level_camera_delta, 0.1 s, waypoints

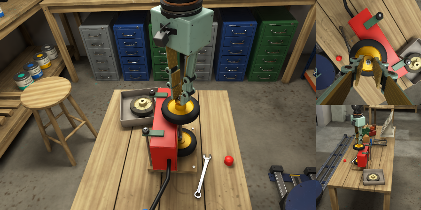R 39 418 487, 0 100 0, -67 0 74, 27. Base. Camera 1453, -4 69 73, 100 7 0

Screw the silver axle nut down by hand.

R500490500500499500501 B500500500
